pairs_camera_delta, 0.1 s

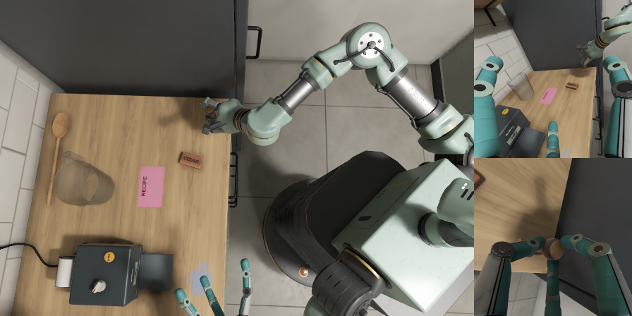R -78 -141 919, -60 -27 75, 22 -96 -17, 25, tips 0 -20 146, 18 10 147, -18 10 146. L -56 260 660, -39 -88 27, 89 -43 -12, 142, tips 0 82 147, 71 -41 147, -71 -41 147. Camera 966, 0 -22 -98

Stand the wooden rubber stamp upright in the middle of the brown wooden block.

R: position x=-12 y=+21 z=-18 rotation rx=+0.0 ry=-2.6 rz=-11.8 grip=-15 thumb thumb_x=+0 thumb_y=+13 thumb_z=-6 index index_x=-20 index_y=-11 index_z=-11 middle middle_x=+20 middle_y=-11 middle_z=-11 | L: position x=+0 y=+0 z=+0 rotation rx=+0.0 ry=-0.1 rz=+0.0
